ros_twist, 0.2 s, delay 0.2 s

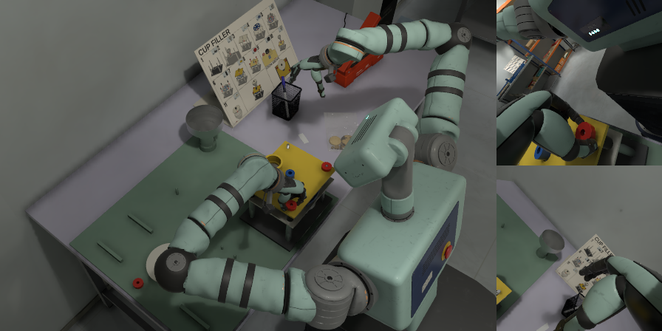R 475 -239 1096, 0 0 -100, 100 0 0, 81, tips 13 -10 103, 18 89 104, 3 90 105. L 335 18 945, 0 0 -100, 49 87 -1, 14, tips 13 -21 104, 12 -58 105, 6 -37 57. Base. Camera -29 643 1993, 40 -49 -78, -78 -62 -1

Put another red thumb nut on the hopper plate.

right_twist: {linear: {x: 0.000, y: 0.000, z: 0.000}, angular: {x: 0.00, y: 0.00, z: 0.00}}
right_gripper: {position: 0.081}
right_thumb: {thumb_x: 0.000, thumb_y: 0.000, thumb_z: 0.000}
right_index: {index_x: 0.000, index_y: 0.000, index_z: 0.000}
right_middle: {middle_x: 0.000, middle_y: 0.000, middle_z: 0.000}
left_twist: {linear: {x: 0.000, y: -0.006, z: -0.001}, angular: {x: 0.00, y: 0.00, z: 0.00}}
left_gripper: {position: 0.000}
left_thumb: {thumb_x: 0.000, thumb_y: 0.000, thumb_z: 0.000}
left_index: {index_x: 0.000, index_y: 0.000, index_z: 0.000}
left_middle: {middle_x: 0.000, middle_y: 0.000, middle_z: 0.000}
cmd_vel: {linear: {x: 0.000, y: 0.000}, angular: {z: 0.00}}
